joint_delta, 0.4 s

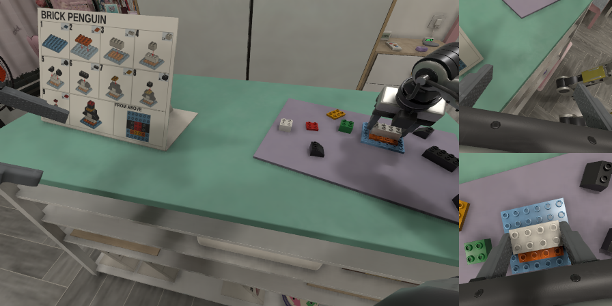R joints -31 73 42 107 -125 88 54, 367 -581 41, 30 -37 -88, -78 -63 0, 62. L joints 61 41 -32 104 -69 90 -41, 413 101 182, -8 -78 -62, -99 16 -7, 110. Torso joints 276. Base. Camera 116 -32 356, 68 -30 -67, -40 -92 0

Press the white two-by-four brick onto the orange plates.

R501498502505498504502513 B500500500
